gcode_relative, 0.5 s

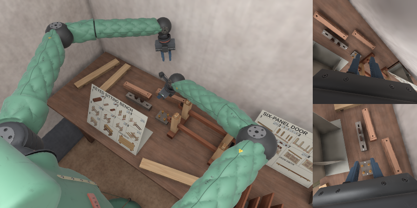R 745 262 232, -8 45 -89, 98 18 0, 33. L 891 359 362, 2 -16 -99, 67 -73 13, 29. Base. Camera 234 -222 1193, 38 40 -83, 71 -70 -1

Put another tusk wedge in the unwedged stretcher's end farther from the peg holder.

T1 G91 G1 X-23.5 Y85.4 Z-78.8 A1.6 B0.4 C0.7 S32.7
